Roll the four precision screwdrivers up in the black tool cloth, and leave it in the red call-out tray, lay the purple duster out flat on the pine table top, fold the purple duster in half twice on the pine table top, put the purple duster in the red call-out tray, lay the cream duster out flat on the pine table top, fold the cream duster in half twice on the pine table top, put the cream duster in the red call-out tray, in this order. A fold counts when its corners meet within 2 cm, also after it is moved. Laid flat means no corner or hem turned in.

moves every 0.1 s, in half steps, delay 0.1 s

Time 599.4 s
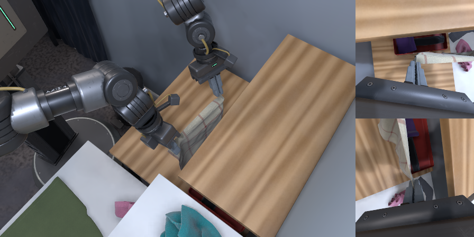C562 R496700327543588482568455443002e414623313 L528694370528591469416507446003e474615441

R498542501 L498540501
R489534510 L487534511
R483530512 L482532516
R480532514 L480532515
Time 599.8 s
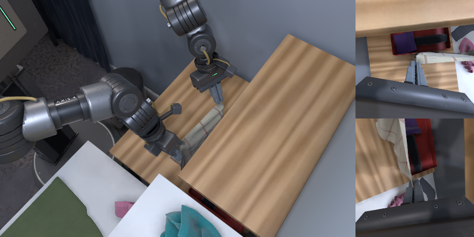C562 R495708327543588482568455443002e415628312 L527703371528591469416507446003e476619443

R480534514 L480532515
R480536515 L477534517
R477536517 L477536519
R474536520 L472538520
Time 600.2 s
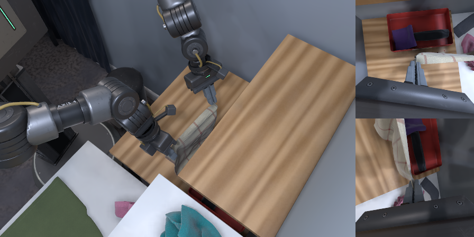C562 R492714330543588482568455443002e415630311 L524709374528591469416507446003e477621446

R474536520 L472536522
R472536522 L472536522
R472538522 L472538522e507528531
R474538520 L472540522e507532531
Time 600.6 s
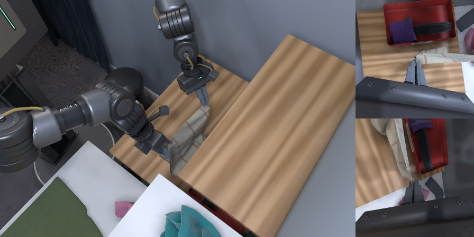C562 R486723335543588481568454443002e415636311 L518717379528591469416507446003e478626452

R477536519 L474536522
R482522514 L484522515
L492508506
R498500500
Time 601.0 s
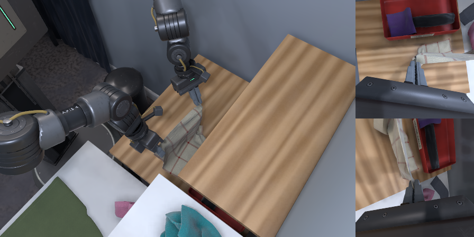C562 R482729338543588481568454443002e415639311 L513723382528591469416507446003e479629456

hold
hold
hold
hold
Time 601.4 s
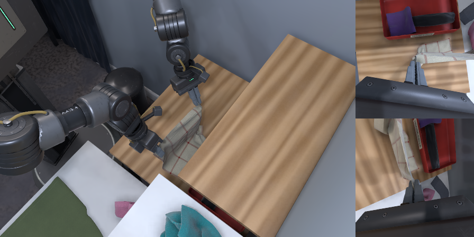C562 R482729338543588482568455443002e415639311 L513723382528591469416507446003e479629456

hold
hold
hold
R487512509 L487512509
R476526521 L476524521
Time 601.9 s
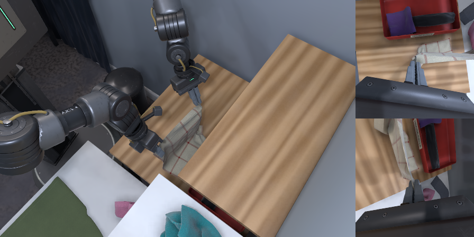C562 R481729338543588482568455443002e415639311 L513724382528591469416507446003e479630456

R468532527 L468532529
R470530528 L468530529
R469532525 L468532527
R469534525 L469532525
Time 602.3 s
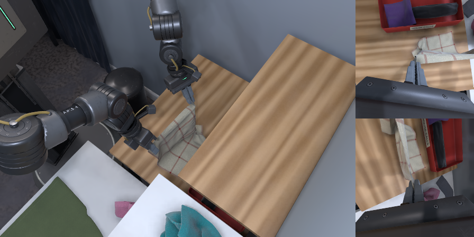C562 R475736344543588481568455443002e415644313 L506730388528591469416507446003e480633461

R469532523 L469532525
R471530526 L466532527
R471530526 L468532529
R471528524 L471528526
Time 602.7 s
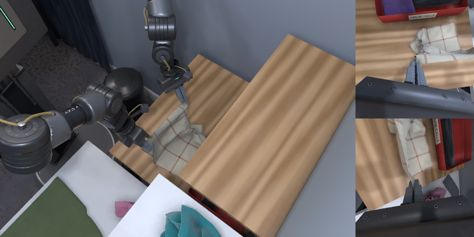C562 R470742348543588482568455443002e416647314 L500736393528591469416507446003e480636465

R480520515 L482518516
L492508506500500500500
hold
hold
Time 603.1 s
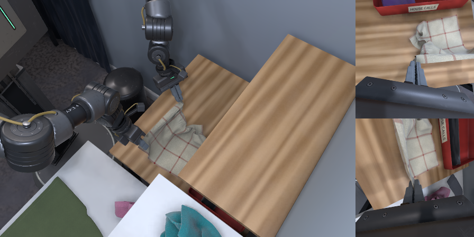C562 R467745351543588481568455443002e416650316 L497739396528591469416507446003e479639468

R500500500500498500500
hold
hold
hold
R489510510 L487514509
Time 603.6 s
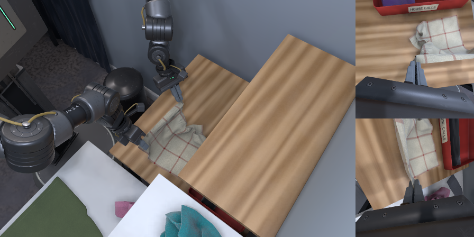C562 R467745351543588482569455443002e416650316 L497739396528591469416507446003e479639468

R479522517 L476528521
R473528524 L470538530
R473526524 L472536530
R473526524 L472536528e494540533
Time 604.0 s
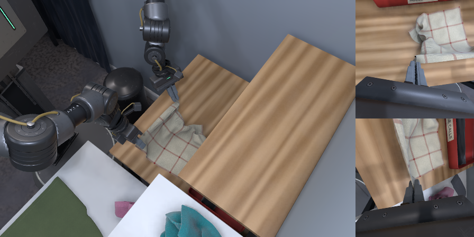C562 R462750355543588482569455443002e416654318 L492746401528591469416507446003e479644472

R474528522 L471536526e491548537
R476528521 L473536526
R477526519 L473534524499500498500
R477524517 L474534522
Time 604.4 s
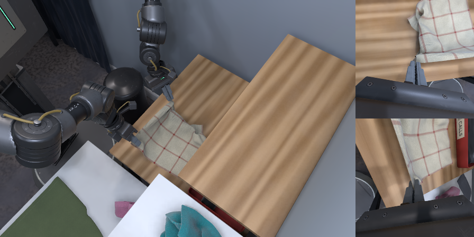C562 R458755359543588482569455443002e416658321 L487752405528591469416507446003e477651477

R477524517 L474532520
R477524519 L476532521
R479522517 L476530521
R487514511e497520505 L484520515
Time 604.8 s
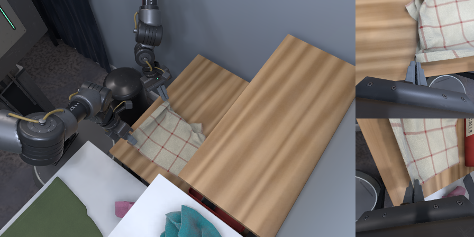C562 R453760362543588482569455443002e416663324 L482759409529590468416508446003e476656481

R495506503
hold
hold
hold
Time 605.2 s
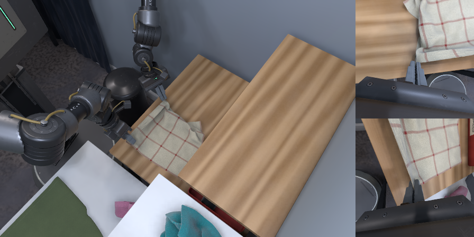C562 R452761363543588482569455443002e415665325 L481761411529590468416508446003e475658482

hold
R498502500500502500500 L502504500504510499500
R498506500 L502508500509522498500e501500496
R498508500 L502508500511528499500e498508501
